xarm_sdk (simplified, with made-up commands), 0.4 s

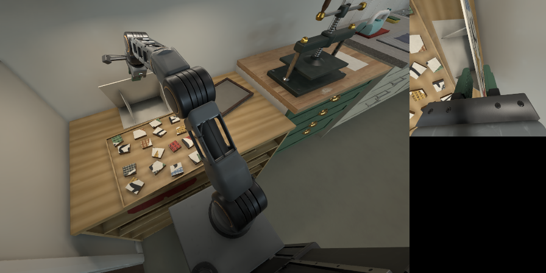R 712 120 261, 49 24 -84, 86 0 51, 25. Base. Head -27 54. Camera 4 133 666, 52 -27 -81, -46 -89 0
arm.set_servo_cartesian([711.7, 120.3, 261.4, 148.6, -11.9, 97.1])
arm.set_gripper_position(223)
base.move(0.0, 0.0, 0.0)
head.move(-27.3, 54.0)

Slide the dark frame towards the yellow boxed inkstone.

arm.set_servo_cartesian([702.3, 120.2, 276.8, 149.1, -12.2, 97.0])
base.move(0.1, 0.0, 0.0)
